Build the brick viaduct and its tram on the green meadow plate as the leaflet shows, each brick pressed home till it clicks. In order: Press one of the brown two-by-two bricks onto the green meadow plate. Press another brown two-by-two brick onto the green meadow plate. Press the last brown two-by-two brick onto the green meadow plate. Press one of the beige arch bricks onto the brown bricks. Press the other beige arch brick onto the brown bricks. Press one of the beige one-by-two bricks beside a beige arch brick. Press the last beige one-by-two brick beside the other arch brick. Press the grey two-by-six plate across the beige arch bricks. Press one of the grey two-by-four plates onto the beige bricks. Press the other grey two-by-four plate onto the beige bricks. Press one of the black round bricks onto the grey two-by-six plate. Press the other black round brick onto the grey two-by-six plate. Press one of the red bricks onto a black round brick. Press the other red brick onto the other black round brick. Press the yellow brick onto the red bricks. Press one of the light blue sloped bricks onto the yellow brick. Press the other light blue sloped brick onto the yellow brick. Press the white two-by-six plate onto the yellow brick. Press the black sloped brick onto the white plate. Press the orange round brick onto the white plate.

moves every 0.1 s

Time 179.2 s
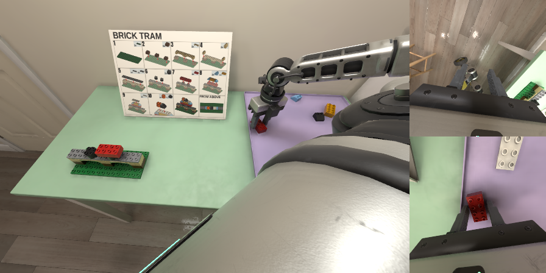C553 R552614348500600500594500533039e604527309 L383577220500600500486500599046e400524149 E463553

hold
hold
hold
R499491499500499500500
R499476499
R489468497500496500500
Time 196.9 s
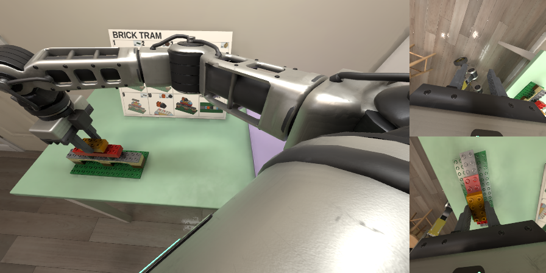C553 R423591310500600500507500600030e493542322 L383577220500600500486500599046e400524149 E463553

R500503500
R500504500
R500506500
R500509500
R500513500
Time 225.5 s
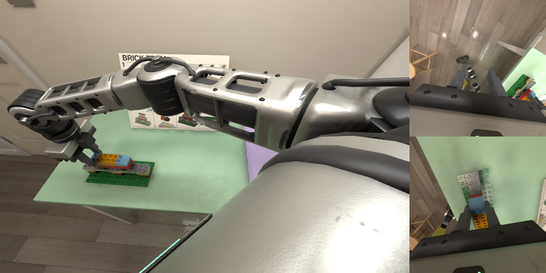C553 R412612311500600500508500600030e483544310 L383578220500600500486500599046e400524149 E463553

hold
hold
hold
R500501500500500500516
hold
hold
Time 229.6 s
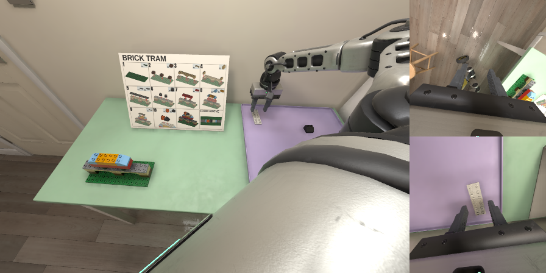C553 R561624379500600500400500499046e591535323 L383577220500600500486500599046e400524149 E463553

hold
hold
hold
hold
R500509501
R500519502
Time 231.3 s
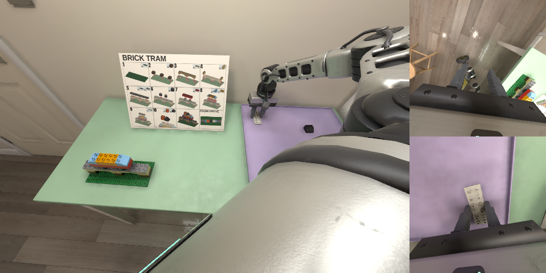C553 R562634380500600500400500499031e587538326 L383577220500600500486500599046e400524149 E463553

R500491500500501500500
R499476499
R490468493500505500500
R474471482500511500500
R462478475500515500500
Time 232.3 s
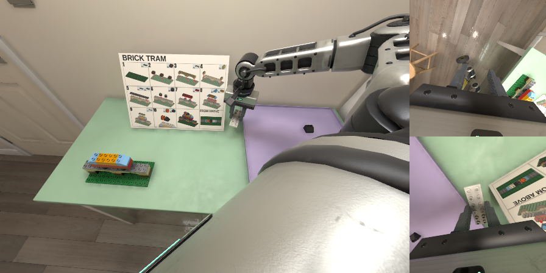C553 R530616359500600501408500540031e589534325 L383577220500600500486500599046e400524149 E463553

R454490470500517500500
R454491470499516500500
R454491471499516501500
R453491473500517501500
R452492474500517500500
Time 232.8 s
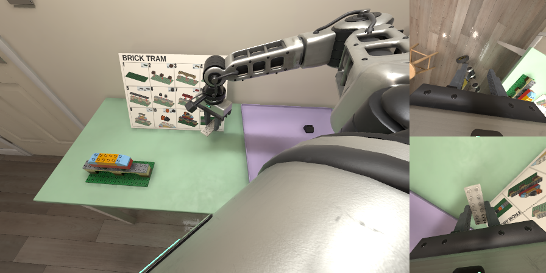C553 R504611343500600500425500566031e575535334 L383577220500600500486500599046e400524149 E463553

R452492474500517500500e456499517
R451492475500517500500e455500514
R451491477500516501500e453502511 Le500501499
R450493477500516501500e452501508
R450493478500517500500
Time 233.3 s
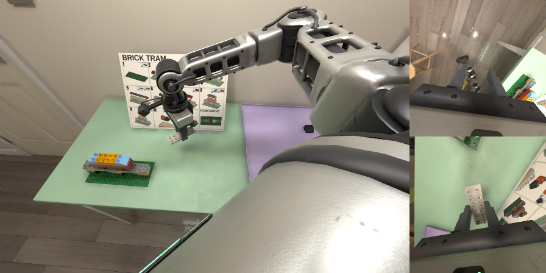C553 R477606330500600500449500586031e549535341 L383577219500600500486500599046e400524149 E463553

R449492480500517500500
R449493480500517501500
R448493481500516501500
R448494481500516501500
R449494481500516501500
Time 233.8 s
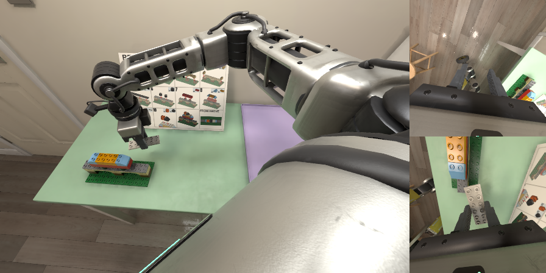C553 R449602319500600500478500598031e521536338 L383577220500600500486500599046e400524149 E463553

R449494482500516501500
R450494483501516500500
R452496483501515500500
R460501486500512501500
R474508491500509501500
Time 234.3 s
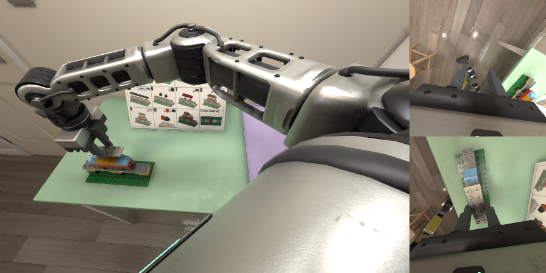C553 R425601311501600499505500600031e496537325 L383577220500600500486500599046e400524149 E463553

R487510497501505501500
R495508500
R499505500
R501502500500500500500
hold
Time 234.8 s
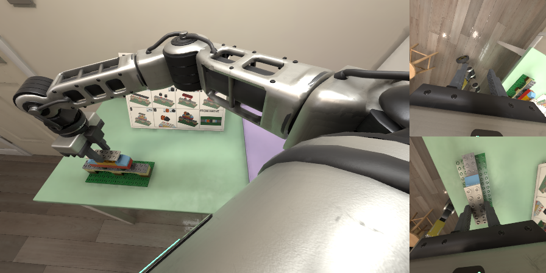C553 R423604310500600500508500600031e493539322 L383577220500600500486500599046e400524149 E463553

hold
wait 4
R500504500
R500508500499500500500
R500508500
R500505500
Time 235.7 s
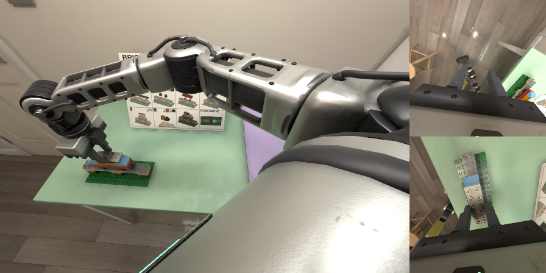C553 R423607310500600499508501600031e493541322 L383577220500600500486500599046e400524149 E463553

R500503500
R500503500
R500507500
R500511500
R500517500
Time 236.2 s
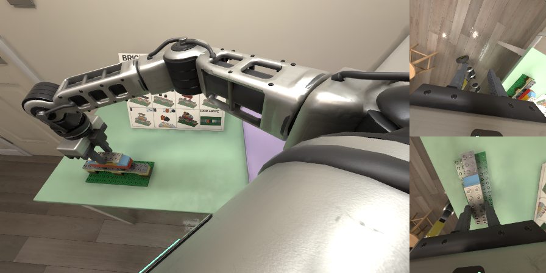C553 R422608310500600500508500600031e492541322 L383577220500600500486500599046e399524150 E463553

R500521500500500500500
R500520500
R500518500
R500512500
R500505500
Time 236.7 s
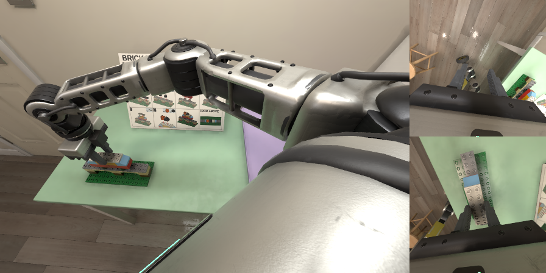C553 R422608310499600500508500600031e493542322 L383577220500600500486500599046e399524149 E463553

R500504500
hold
hold
hold
R500504500500500499515
hold
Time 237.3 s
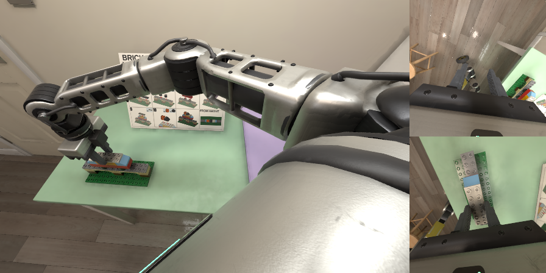C553 R422608310499600500508500600036e493541322 L383577220500600500486500599046e399524149 E463553

hold
hold
R501497500
R504485501500502500500
R510474503500504500500
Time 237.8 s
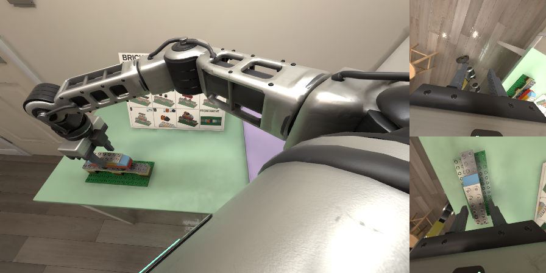C553 R423607310500600500509500600046e494540323 L383577220500600500486500599046e400524149 E463553

R527479507500507500500
R545492512500510500500
R553500514500511500500
R554504514499512500500
R554506514499512499500e549496520
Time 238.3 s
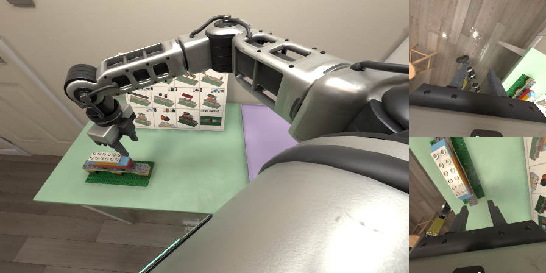C553 R445601316499600500526500596046e515537336 L383577220500600500486500599046e400524149 E463553

R554507514500512499500e551496516
R554506514500512500500
R554506514500512499500
R554505514499511499500
R554505514499511499500
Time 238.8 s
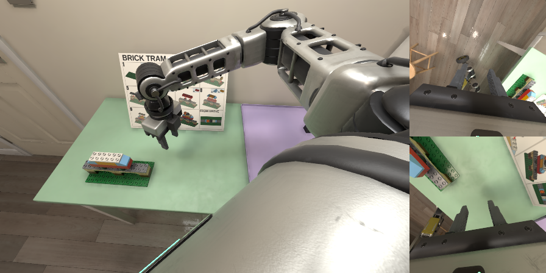C553 R475605324500600500547500588046e544536341 L383577220500600500486500599046e400524149 E463553

R554506514500512499500
R553507514500512500500
R553506514500512500500
R553506514500511499500
R553506514500511499500
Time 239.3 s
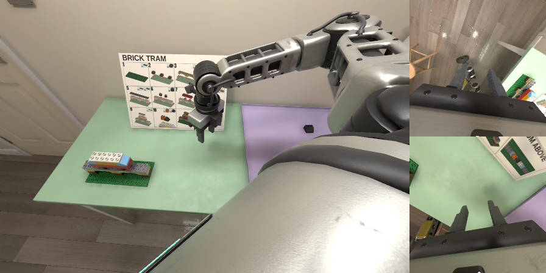C553 R504608331500600500565500576046e574536334 L383577220500600500486500599046e400524149 E463553

R553507514500512500500
R553507514500512500500
R554507514500511499500
R553507514500511499500
R553507514500512500500
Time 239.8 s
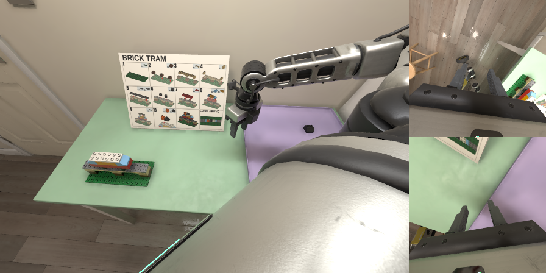C553 R533611339500600500580500560046e598533317 L383577220500600500486500599046e400524149 E463553

R553507514500512500500
R553508514500512500500e522494470
R553508514500511500500e518496473
R553507514500511500500e514498476
R552508514500512499500
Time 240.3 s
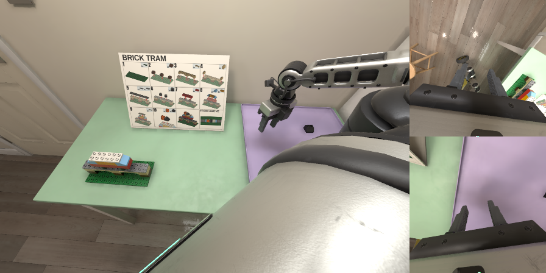C553 R562615346499600500591501541046e609529301 L383577220500600500486500599046e400524149 E463553

R552509514500512499500
R553508514500512500500
R553508514500512500500
R553508514500511500500e503502494
R553508513500511499500e501504498
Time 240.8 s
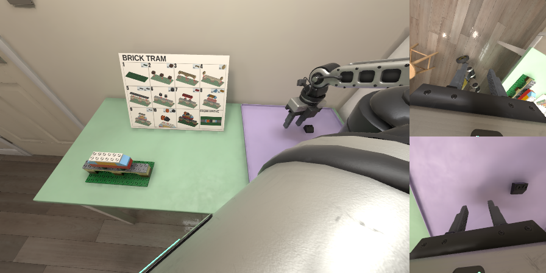C553 R591620354499600499598501519046e611528295 L383577220500600500486500599046e400524149 E463553

R551507513501511499500e500505503
R548507513501511500500
R539506511500509500500
R529504508500506499500
R515502505
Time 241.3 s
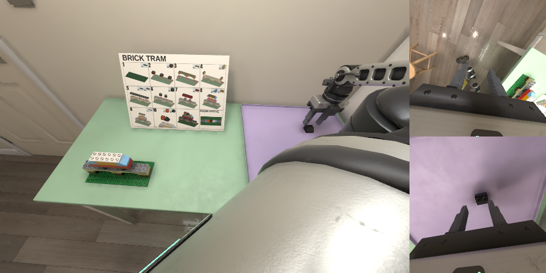C553 R614624360500600500600500502046e610530299 L383577220500600500486500599046e400524149 E463553

hold
hold
hold
R500500500500501500500
hold
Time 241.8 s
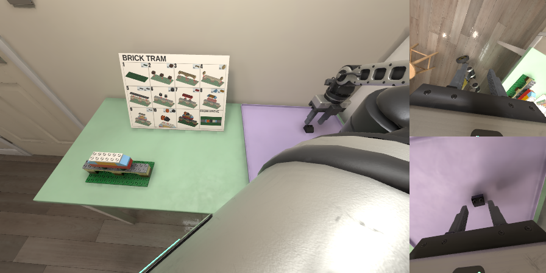C553 R616624360500600500600500501046e610531299 L383577220500600500486500599046e400524149 E463553

hold
R501508500500499500500
R501516501500498500500
R501519501
R501517501
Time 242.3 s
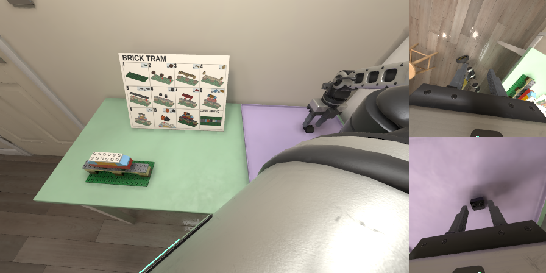C553 R616629360500600500600500502046e608531303 L383577220500600500486500599046e400524149 E463553

R500512500
R500507500
R500503500
hold
hold
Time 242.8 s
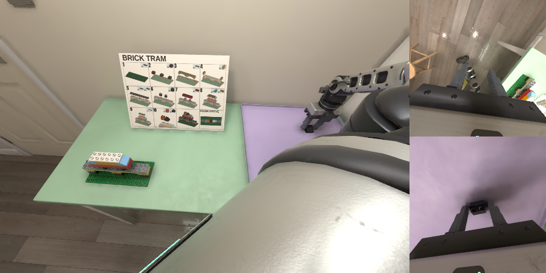C553 R616633361500600500600500502046e606532306 L383577220500600500486500599046e400524149 E463553

R500500500500500500460
R500500500500500500460
R500500500500500500469
hold
R500498500
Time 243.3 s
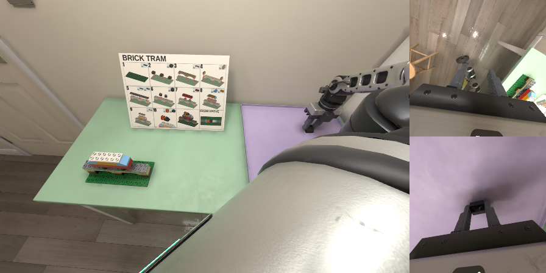C553 R616633361500600500600500502030e606532306 L383577220500600500486500599046e400524149 E463553

R499485499
R496472498500499500500
R480470494500495500500
R463475490500490500500
R452482488500489500500
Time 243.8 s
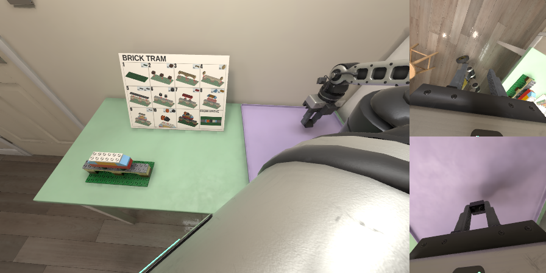C553 R605620358501600501599499512030e611528296 L383577220500600500486500599046e400524149 E463553

R449489487499489500500
R448492487499489501500
R447492486500489501500
R448492486500489500500e498502505
R448492486499488500500e497505508
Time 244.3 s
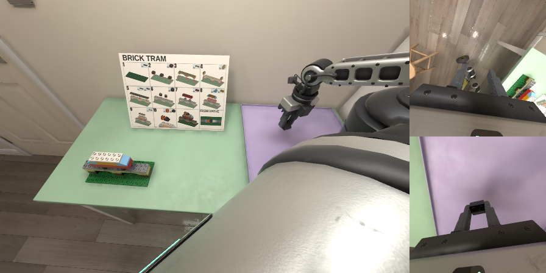C553 R577615350501600500595499532030e611526296 L383577220500600500486500599046e400524149 E463553

R447492487499488501500
R447492487500489501500
R448492486500489500500
R448493486500489500500
R448493487500489500500
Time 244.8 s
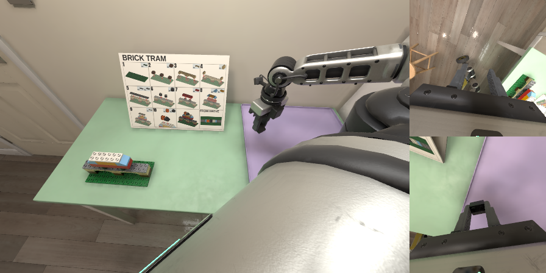C553 R548611343500600500586499552030e606529306 L383577220500600500486500599046e400524149 E463553

R448493486499489500500
R448492486500489501500
R448493487500489501500
R448493487500489500500
R448493487500489500500e458505534
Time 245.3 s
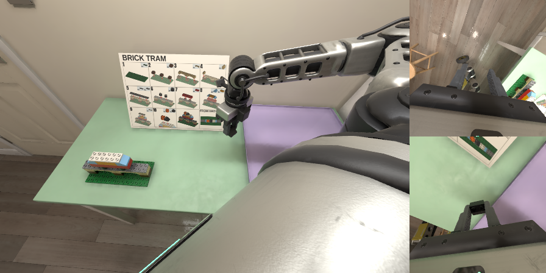C553 R519607336500600500573500569030e591535324 L383577220500600500486500599046e400524149 E463553

R448493486500489500500e455505531
R448493486500488500500e452504528
R448495486499488500500
R447494487500489501500
R447494486500489501500
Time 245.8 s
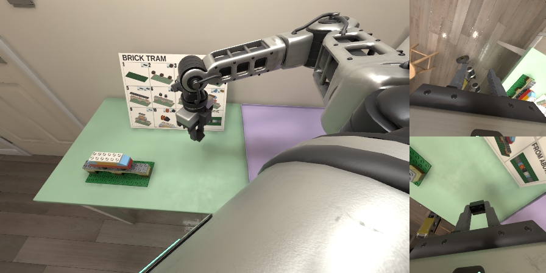C553 R491603328500600500556500583030e564537338 L383577220500600500486500599046e400524149 E463553

R448494486500489501500
R448494487500489500500
R448494487500489500500
R448495486500489501500
R448495486500489501500e446498493
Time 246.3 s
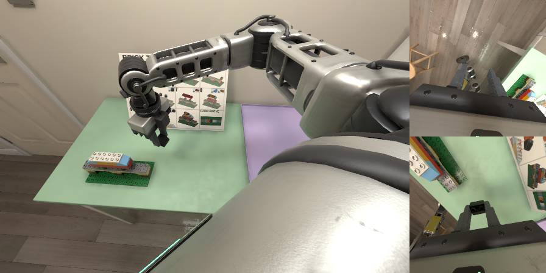C553 R462601321500600500538500593030e534539341 L383577220500600500486500599046e400524149 E463553

R447494486500489501500e446496489
R447495486500489501500
R448495487500489501500
R449495487501489501500
R450496487501489501500
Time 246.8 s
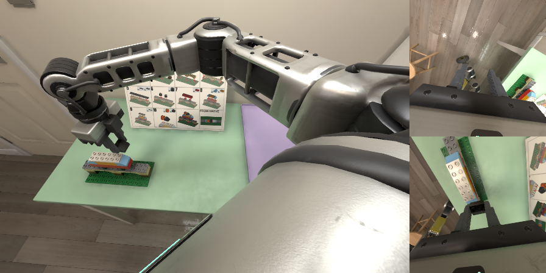C553 R434598313500600500518500598030e506537332 L383577220500600500486500599046e400524149 E463553

R455499489500490500500
R468505493500493500500
R481511496500495501500
R492510499
R498506500
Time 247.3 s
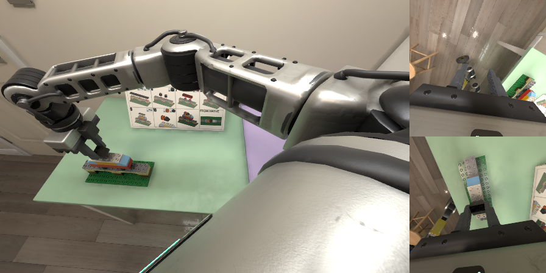C553 R421601310500600500507500600030e492539322 L383577220500600500486500599046e400524149 E463553

R500503500
hold
hold
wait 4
R500504500
R500508500
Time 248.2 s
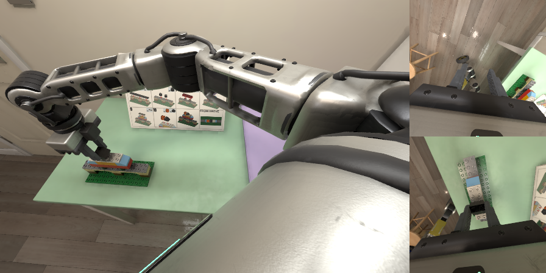C553 R421602310500600500508500600030e492539322 L383577220500600500486500599046e400524149 E463553

R500507500500500501500
R500504500
R500503500
R500503500
R500505500
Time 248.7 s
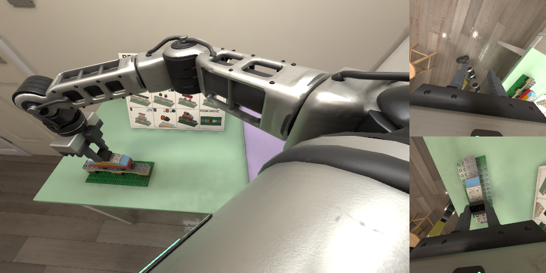C553 R421604310499600500508500600030e492541322 L383577220500600500486500599046e400524149 E463553

R500507500
R500510500
R500511500
R500510500
R500509500
R500506500
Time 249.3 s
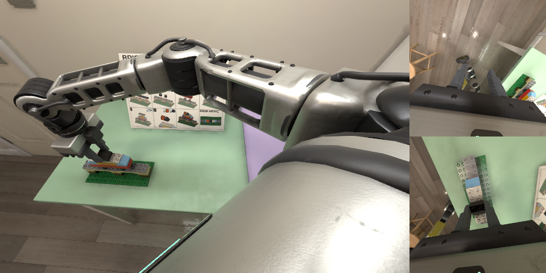C553 R421605311499600500508500600030e492541321 L383577220500600500486500599046e399524149 E463553

R500502500
R500501500
hold
hold
R500501500500500500516
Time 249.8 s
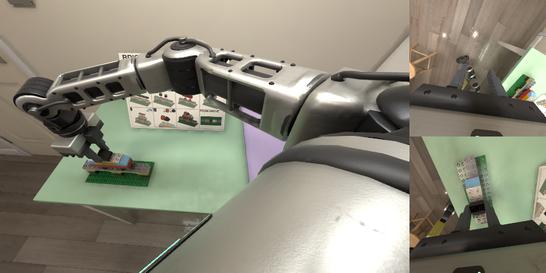C553 R421605310499600500508500600033e492541322 L383577220500600500486500599046e400524149 E463553

hold
hold
hold
R501492500
R502477501500501500500
R514473505500502499500
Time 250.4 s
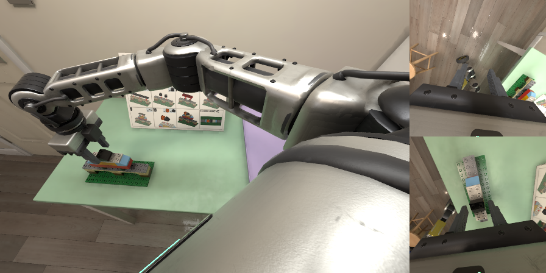C553 R422601310499600500508500600046e493539322 L383577220500600500486500599046e400524149 E463553

R533483510500503499500
R546494515500504500500
R551501516500505500500
R552505515500505499500
R552507515499504499500
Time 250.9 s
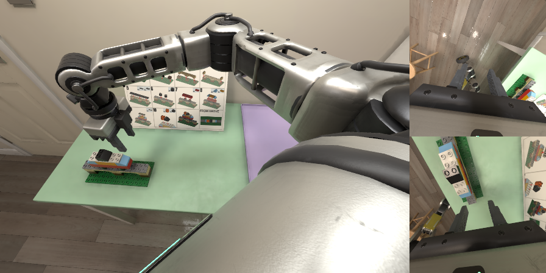C553 R445597317499600501516499599046e514536336 L383577220500600500486500599046e400524149 E463553

R552507516499504499500
R552507516499505499500
R552507515500505500500
R552507515500504500500
R552506515500504499500
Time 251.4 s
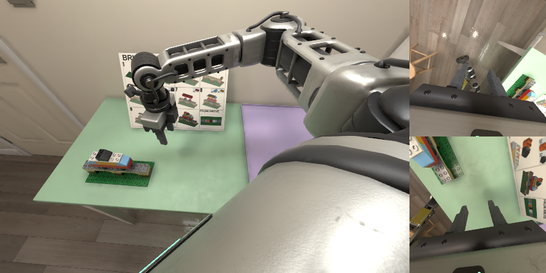C553 R473600326499600500524500597046e543537341 L383577220500600500486500599046e400524149 E463553

R552506515500504499500
R552507513500505499500
R552507511499505499500
R552506510499504500500
R553507508500504500500
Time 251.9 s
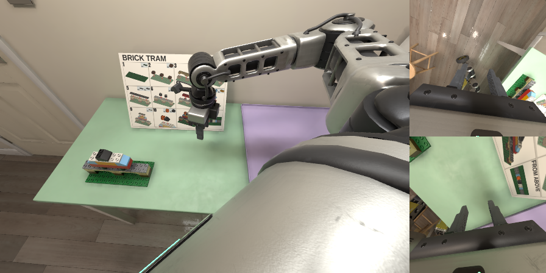C553 R501604332499600500532500595046e573537335 L383577220500600500486500599046e400524149 E463553

R553507505500505499500
R553507503500505499500
R553507502500504500500
R553508500500504500500
R553508497500504500500
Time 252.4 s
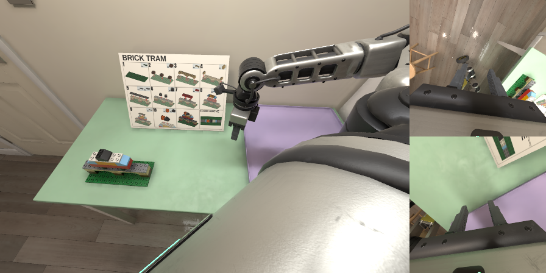C553 R530608334500600500540500592046e598532317 L383577220500600500486500599046e400524149 E463553

R553508495500505500500
R553507494500505499500e529489456
R552508492500504499500e524490455
R551508490500504500500e519488455
R552509487500505500500e515486455
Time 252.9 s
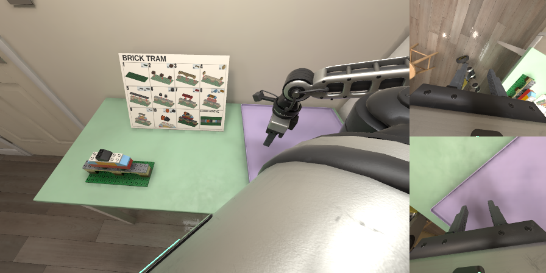C553 R559612330500600500547500588046e612526292 L383577220500600500486500599046e400524149 E463553

R552508486500505500500e510486458
R551508485500504500500e507487460
R551509484500504500500
R550509484500505500500
R550508484500505499500e500491472
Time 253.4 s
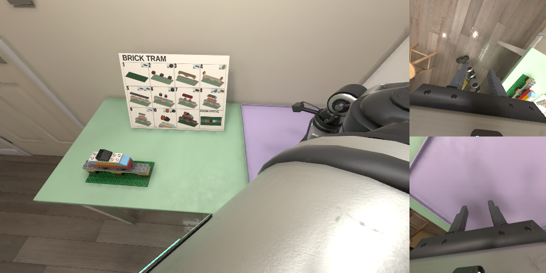C553 R587617321499600500555500584046e616518271 L383577220500600500486500599046e400524149 E463553

R550508484500504499500e500495473
R550508483500504500500e499497477
R551509483499504500500
R550509484499504500500e498494493
R547508485500504500500e499496496
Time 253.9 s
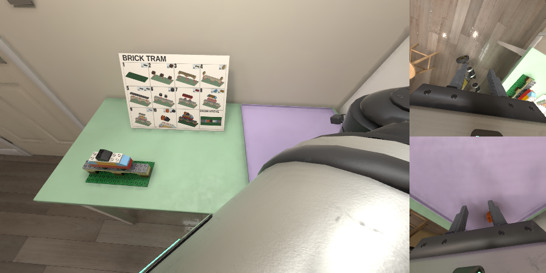C553 R614621312499600500561501579046e615516261 L383577220500600500486500599046e400524149 E463553

R541506487500504499500e499496499
R533505490500503499500e500500501
R521504494500502500500e500501498
R509501497
hold
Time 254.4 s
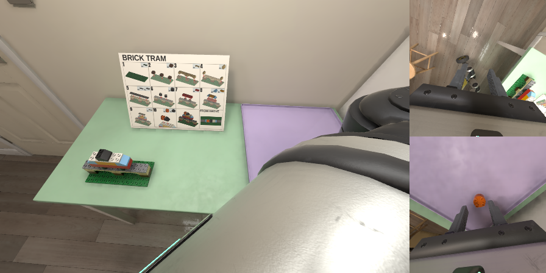C553 R629624307499600500565500576046e615516260 L383577220500600500486500599046e400524149 E463553

hold
hold
hold
R500502501
R501504502
R502507503
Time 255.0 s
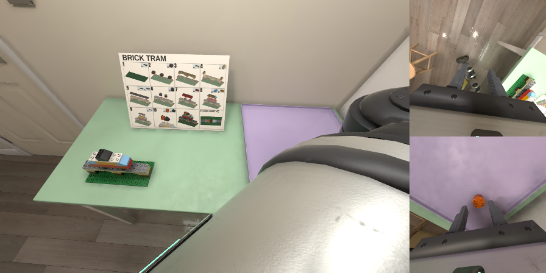C553 R630625308500600500565500576046e615516261 L383577220500600500486500599046e400524149 E463553

R501510502500499500500
R500514501
R500516500
R500514500
R500509500
